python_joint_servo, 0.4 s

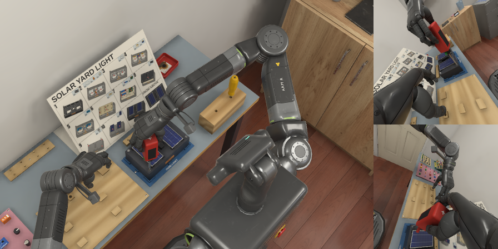R joints 116 38 -103 120 99 -44 15, 369 -7 1061, -1 5 -100, 38 93 4, 35, tips 18 19 125, 24 69 125, 5 68 124, -10 44 56, -22 42 50. L joints 85 59 -84 108 113 -53 -38, 432 150 986, 3 -14 -99, -20 97 -14, 64, tips 15 -8 124, 24 -86 125, 6 -86 125, -10 -40 66, -22 -39 60. Torso joints 300. Base. Camera -116 462 2347, 30 -41 -86, -73 -68 6
right.servo_j([2.026, 0.666, -1.803, 2.098, 1.734, -0.763, 0.264])
right.gripper.move(0.035)
right.move_thumb(0.018, 0.019, 0.125)
right.move_index(0.024, 0.069, 0.125)
right.move_middle(0.005, 0.068, 0.124)
right.move_ring(-0.010, 0.044, 0.056)
right.move_little(-0.022, 0.042, 0.050)
left.servo_j([1.488, 1.032, -1.467, 1.883, 1.965, -0.926, -0.669])
left.gripper.move(0.064)
left.move_thumb(0.015, -0.008, 0.124)
left.move_index(0.024, -0.086, 0.125)
left.move_middle(0.006, -0.086, 0.125)
left.move_ring(-0.010, -0.040, 0.066)
left.move_little(-0.022, -0.039, 0.060)
torso.move(0.300)
base.move(0.000, 0.000, 0.000)

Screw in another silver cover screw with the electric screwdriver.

right.servo_j([1.891, 0.655, -1.670, 1.969, 1.999, -0.884, -0.257])
right.gripper.move(0.019)
right.move_thumb(0.024, 0.068, 0.103)
right.move_index(0.021, 0.045, 0.117)
right.move_middle(0.005, 0.047, 0.115)
right.move_little(-0.021, 0.041, 0.051)
left.servo_j([1.488, 1.032, -1.467, 1.884, 1.965, -0.925, -0.668])
left.move_middle(0.006, -0.087, 0.125)
left.move_little(-0.021, -0.039, 0.060)
